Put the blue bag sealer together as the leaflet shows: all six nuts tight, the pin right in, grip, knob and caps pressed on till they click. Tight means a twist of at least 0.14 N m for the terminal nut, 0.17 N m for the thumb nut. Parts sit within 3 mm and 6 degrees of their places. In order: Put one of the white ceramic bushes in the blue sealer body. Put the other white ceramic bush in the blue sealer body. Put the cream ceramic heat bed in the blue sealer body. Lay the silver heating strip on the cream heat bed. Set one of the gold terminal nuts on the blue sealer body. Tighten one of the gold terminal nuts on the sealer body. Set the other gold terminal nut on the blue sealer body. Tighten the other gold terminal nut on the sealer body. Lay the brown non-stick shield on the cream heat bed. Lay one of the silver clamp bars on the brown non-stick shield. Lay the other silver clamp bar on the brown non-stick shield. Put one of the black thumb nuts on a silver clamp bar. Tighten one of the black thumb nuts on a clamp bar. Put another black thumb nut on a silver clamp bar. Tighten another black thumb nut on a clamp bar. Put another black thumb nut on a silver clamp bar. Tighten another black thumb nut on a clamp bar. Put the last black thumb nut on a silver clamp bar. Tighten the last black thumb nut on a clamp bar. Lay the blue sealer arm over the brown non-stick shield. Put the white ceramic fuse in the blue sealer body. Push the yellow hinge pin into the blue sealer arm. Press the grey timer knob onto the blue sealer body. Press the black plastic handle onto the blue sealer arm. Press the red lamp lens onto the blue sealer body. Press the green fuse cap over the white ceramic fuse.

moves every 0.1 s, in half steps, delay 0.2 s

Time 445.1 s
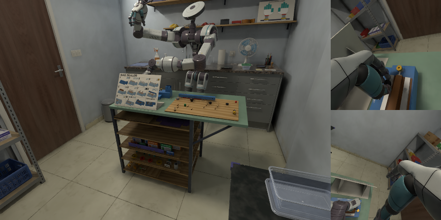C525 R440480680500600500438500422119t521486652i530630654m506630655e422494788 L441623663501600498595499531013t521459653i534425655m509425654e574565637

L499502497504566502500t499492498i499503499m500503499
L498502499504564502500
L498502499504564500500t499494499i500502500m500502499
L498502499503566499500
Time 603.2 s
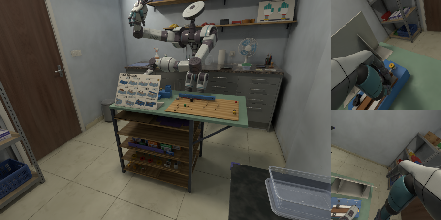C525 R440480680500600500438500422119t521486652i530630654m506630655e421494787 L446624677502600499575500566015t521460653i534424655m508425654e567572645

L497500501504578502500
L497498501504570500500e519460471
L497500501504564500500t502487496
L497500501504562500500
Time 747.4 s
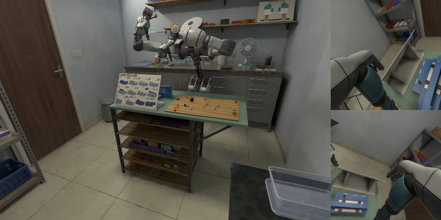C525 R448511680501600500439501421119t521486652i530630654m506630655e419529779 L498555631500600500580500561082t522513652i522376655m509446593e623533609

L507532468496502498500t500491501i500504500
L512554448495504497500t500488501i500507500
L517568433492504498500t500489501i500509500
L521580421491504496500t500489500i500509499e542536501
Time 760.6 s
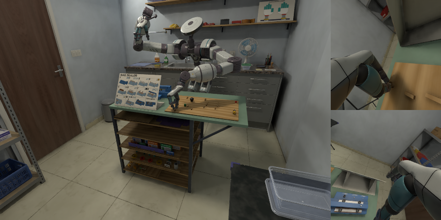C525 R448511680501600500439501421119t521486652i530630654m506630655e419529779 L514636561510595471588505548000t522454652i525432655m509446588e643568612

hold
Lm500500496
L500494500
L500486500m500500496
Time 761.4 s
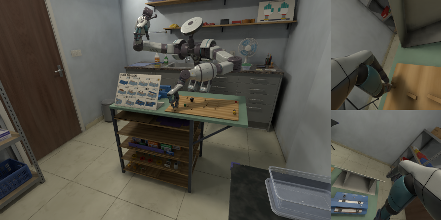C525 R448511680501600500439501421119t521486652i530630654m506630655e419529779 L514634561510595471588505548000t521454653i525433655m509446580e643567612

hold
hold
hold
hold
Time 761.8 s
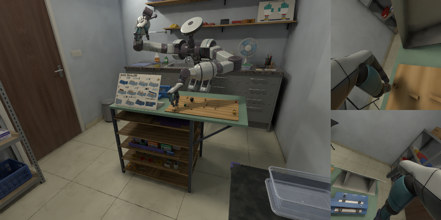C525 R448511680501600500439501421119t521486652i530630654m506630655e419529779 L515631561510595471588505548000t521454653i525433655m509445579e643566612

L502492519
L507482541500502500500
L508472566500504500500e523484503
L510466585500506500500e525484503
L506462597500510500500e527484504
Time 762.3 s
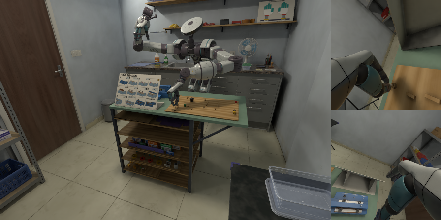C525 R448511679501600500439501421119t521486652i530630654m506630655e419529779 L515630565510595471588505547000t521454653i525433655m509445579e645566612

L503466602500512500500e521486503
L501468603501512498500
L495468605503514499500
L483470603503516499500
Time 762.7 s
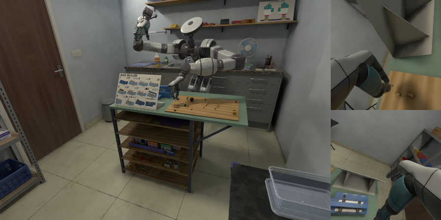C525 R448511680501600500439501421119t521486652i530630654m506630655e419529779 L517622584508595469591506541000t521454653i525433655m509445579e651563613

L470476601501516498500e470494492
L453484595501516498500e451494487
L439490588503518499500e436500486
L425500579503520499500e422508486
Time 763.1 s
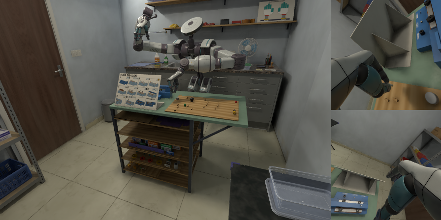C525 R448511680501600500439501421119t521486652i530630654m506630655e419529779 L514617607505595468595506531000t521454653i525433655m509445579e649562612

L417502569500518500500e412508488
L413506564500518500500e406508492
L410508561502518501500e406510496
L410508561502518501500e409512500
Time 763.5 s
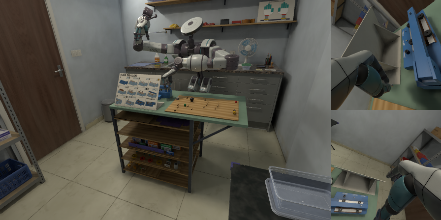C525 R448511680501600500439501421119t521486652i530630654m506630655e419529779 L498616624501595468598505518000t521454653i525433655m509445579e633562609

L411510559500518500500e407510503
L415512554499518502500e414512507
L426518546499516502500e429514509
L455526529501510503500
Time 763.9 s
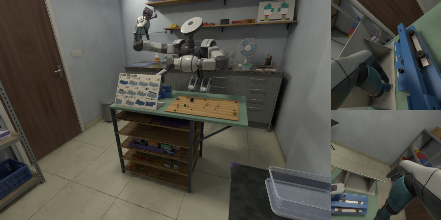C525 R448511680501600500439501421119t521486652i530630654m506630655e419529779 L479618637497595469600504505000t521454653i525433655m509445579e612564609

L480530513
L499524502
Lt502492498m500499500
hold
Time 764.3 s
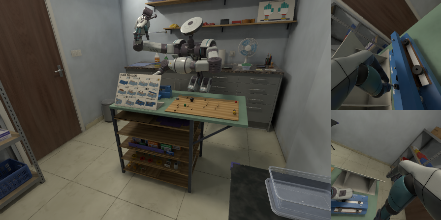C525 R448511680501600500439501421119t521486652i530630654m506630655e419529779 L468623644494595469600505497000t521454653i525433655m509445579e602569611

hold
hold
L500502500
L502506501499500502500
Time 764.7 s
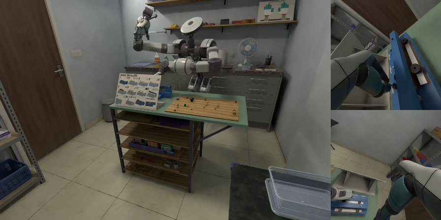C525 R448511680501600500439501421119t521486652i530630654m506630655e419529779 L468624644494595469600506497000t522454653i525432655m509444579e602569611

L502506501500500504500
L500506500
L499506497500500500500
L497506496
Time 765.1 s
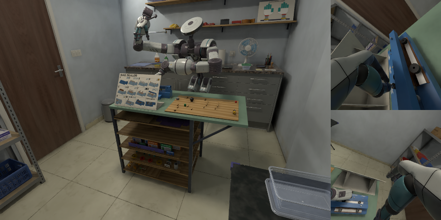C525 R448511680501600500439501421119t521486652i530630654m506630655e419529779 L468624644492595469600507497000t522454653i525432655m509444579e603570611

L496504498
L498506499
L500508500
L502508501
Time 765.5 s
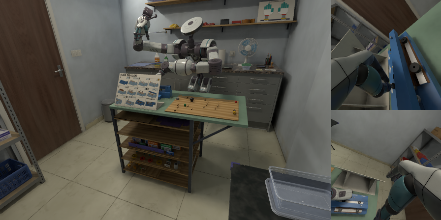C525 R448511680501600500439501421119t521486652i530630654m506630655e419529779 L468625643492595469600507497000t522454653i525432655m509444579e603570611

L501508503
L501510503
L502510501
L500510500
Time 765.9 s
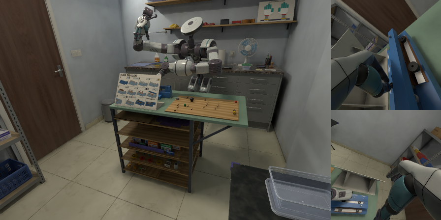C525 R448511680501600500439501421119t521486652i530630654m506630655e419529779 L468627643492595469600507497000t522454653i525432655m509444579e603572612

L500510500
hold
L500498500
hold
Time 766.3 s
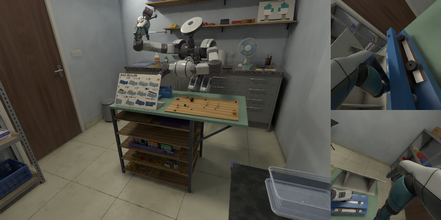C525 R448511680501600500439501421119t521486652i530630654m506630655e419529779 L468629643492595469600507497000t521454653i525432655m509444579e603573612

hold
hold
hold
hold
L501500503t502496499i501505498
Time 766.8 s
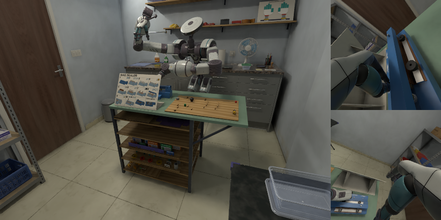C525 R448511680501600500439501421119t521486652i530630654m506630655e419529779 L468629643492595469600507497000t522454653i525432655m509444579e603573612

Lt500499500i500501500
Lt500501500i500499500
hold
Lt500501500i500499500
Li500499500
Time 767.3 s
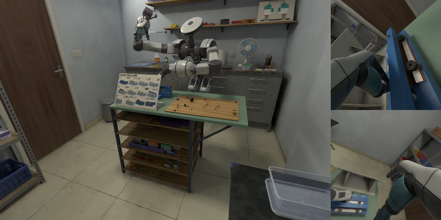C525 R448511680501600500439501421119t521486652i530630654m506630655e419529779 L468629643492595469600507497000t521455653i524431656m509444579e603573612

Lt500504500i499496500
Lt501508500i499491499m500499504
Lt500511500i498489499m500502508
Lt500511500i499488500m500501505
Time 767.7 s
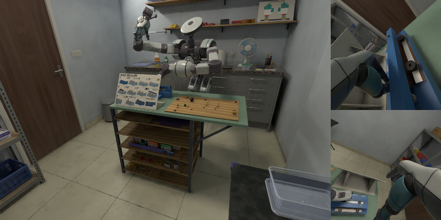C525 R448511680501600500439501421119t521486652i530630654m506630655e419529779 L468629644492595469600507497000t521457653i524430655m509444579e603573612

Lt500511500i499489500m500501508
Lt500507500m500500507
Lt500503500
hold
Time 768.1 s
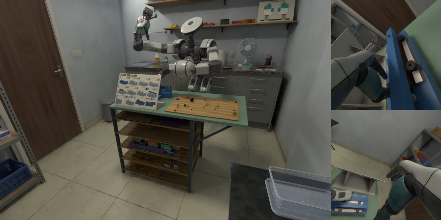C525 R448511680501600500439501421119t521486652i530630654m506630655e419529779 L468629644492595469600507497019t521470653i523415655m509445587e603573612

L500492500t500499500
L500472500m500500501
L511456492
L539454470503502499500
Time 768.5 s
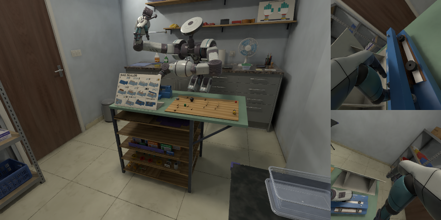C525 R448511680501600500439501421119t521486652i530630654m506630655e419529779 L468628644492595469600507497024t521473653i523412655m509446592e603573612

L569466449505504498500e587468487
L593484434505504498500e614472489
L605498427507504499500e626478497
L609506424508506497500e629484505
